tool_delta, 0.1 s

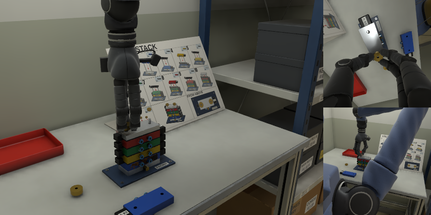R -85 284 655, 0 100 0, 26 0 -97, 14, tips 0 -19 176, 15 16 178, -15 17 177. Base. Camera 427, 0 36 93, 100 0 0

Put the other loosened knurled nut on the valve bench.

R498500499501500451486t500519492i500485494m500485495 B500500500
